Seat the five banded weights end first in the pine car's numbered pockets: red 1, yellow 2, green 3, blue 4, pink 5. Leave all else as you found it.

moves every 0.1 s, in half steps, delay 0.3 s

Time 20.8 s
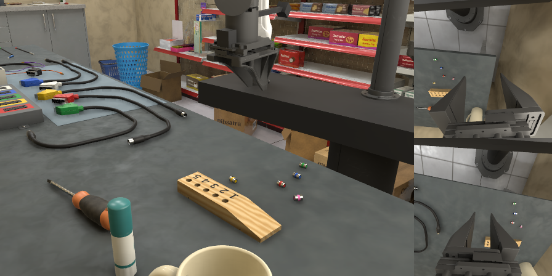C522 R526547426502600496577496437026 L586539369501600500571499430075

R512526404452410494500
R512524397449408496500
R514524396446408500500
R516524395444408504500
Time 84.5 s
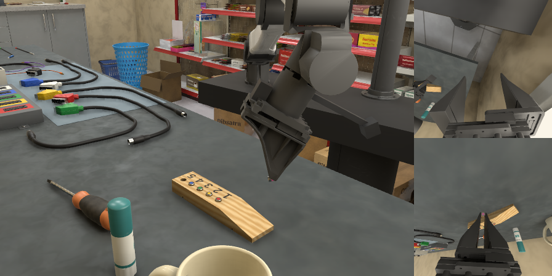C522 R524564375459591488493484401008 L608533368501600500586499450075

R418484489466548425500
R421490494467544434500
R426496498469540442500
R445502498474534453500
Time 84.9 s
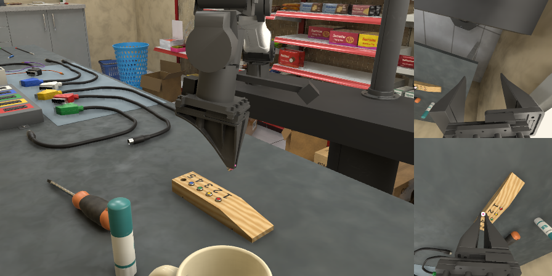C522 R506563378494599485459484410008 L608533368501600500586499450075

R463504497478526464500
R484504493483516475500
R495500491486510485500
R500494488489506490500
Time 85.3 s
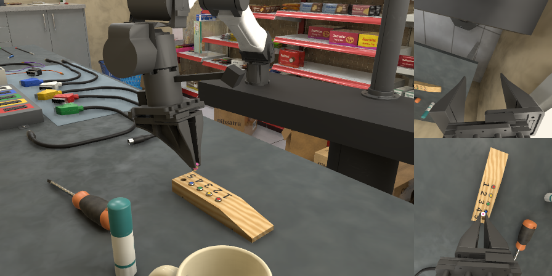C522 R495565381512597477441488420008 L608533368501600500586499450075

hold
hold
hold
hold
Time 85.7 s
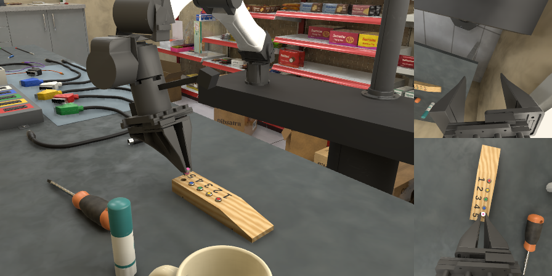C522 R494567381518594473436490424008 L608533368501600500586499450075

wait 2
R496494498496500500500
R494496501496498500500
R493500504
R493500504
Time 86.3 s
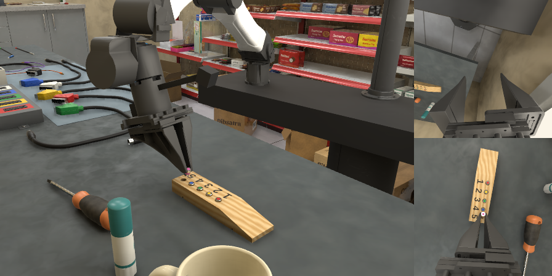C522 R494567380519594472436490424008 L608533368501600500586499450075

R492500502
R494502501
R497506499496498500500
R502510499497498499500
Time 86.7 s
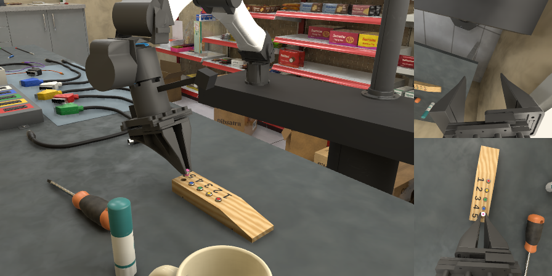C522 R493568382519594472435490424008 L608533368501600500586499450075

R508506493
R511500487493498497500
R508496483487496494500
R506490482482494490500
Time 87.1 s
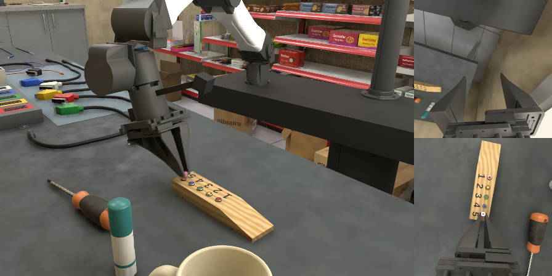C522 R493570383519594472436491424008 L608533368501600500586499450075

R505486485475494485500
R504484488470492481500
R507490496468492475500
R505498501470492474500
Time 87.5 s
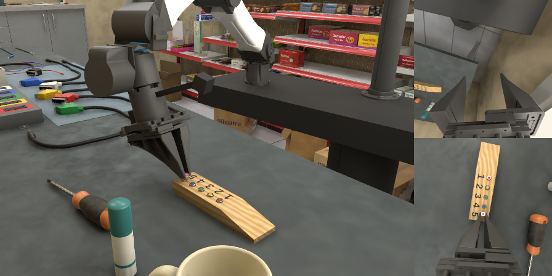C522 R493570381522592468436489424008 L608533368501600500586499450075

R504506507474494476500
R502510511480496479500
hold
R500508507
